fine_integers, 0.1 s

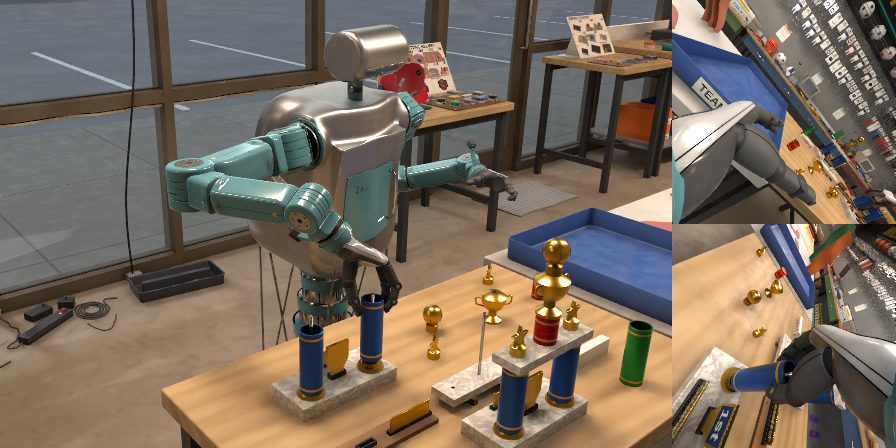R 474 -454 156, 27 -15 -95, 48 88 0, 34, tips 15 22 124, 21 71 125, 4 71 125. L 323 328 150, 25 -97 3, -96 -24 14, 96, tips 15 12 123, 21 -106 124, 4 -106 125. Base. Camera 1145 -1441 781, -57 74 -36, 79 61 1
47404,-45397,15611,7039,27427,-1098,3415,1508,2152,12409,2141,7071,12526,413,7064,12506,32259,32809,14950,14071,-9456,13065,9600,1516,1193,12311,2121,-10561,12426,406,-10614,12531,0,0,0

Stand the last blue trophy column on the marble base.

47386,-45389,15205,7191,27515,-1061,1943,1687,4798,11722,2041,5278,12027,472,6226,12248,32257,32824,14932,14071,-9455,13065,9600,1513,1192,12312,2123,-10561,12426,406,-10614,12531,-1,-2,0
